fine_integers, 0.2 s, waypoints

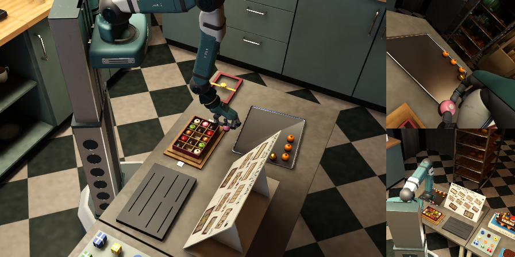R 455 -143 80, 0 0 -100, 93 -38 0, 11, tips 18 28 106, 17 65 107, 6 43 67. Base. Camera 228 -1265 1231, 6 70 -71, 100 -6 2
45459,-14281,8039,26067,17518,55,1119,1765,2828,10605,1747,6546,10723,649,4349,6709,0,0,0

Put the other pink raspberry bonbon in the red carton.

40548,-16287,8122,26839,16289,66,842,1809,2974,10574,1817,6320,10683,646,4348,6753,23,-1,-3
